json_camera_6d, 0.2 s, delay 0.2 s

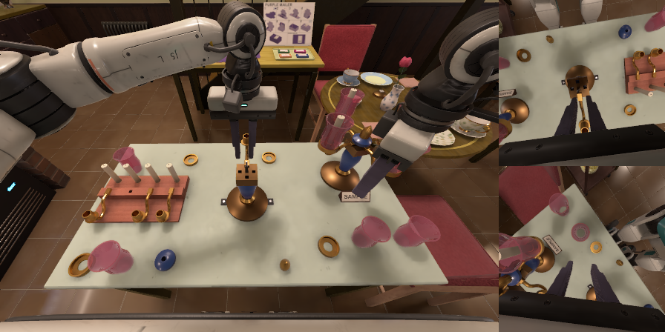R 253 38 393, 0 64 77, -71 54 -45, 45. L -13 -35 466, 0 63 77, -100 0 0, 22. Base. Head 0 50. Camera 552, 0 -64 -77
{"right": {"position": [0.253, 0.038, 0.393], "rotation": [0.707, 0.540, -0.456, -0.707, 0.542, -0.454], "gripper": 0.045}, "left": {"position": [-0.013, -0.035, 0.466], "rotation": [0.007, 0.773, -0.635, -1.000, 0.005, -0.005], "gripper": 0.022}, "base": [0.000, 0.000, 0.000], "head": [0.000, 0.872]}

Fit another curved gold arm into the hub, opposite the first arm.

{"right": {"position": [0.253, 0.038, 0.392], "rotation": [0.707, 0.539, -0.457, -0.707, 0.542, -0.455], "gripper": 0.045}, "left": {"position": [-0.073, -0.038, 0.459], "rotation": [0.007, 0.770, -0.638, -1.000, 0.005, -0.005], "gripper": 0.025}, "base": [0.000, 0.000, 0.000], "head": [0.000, 0.872]}
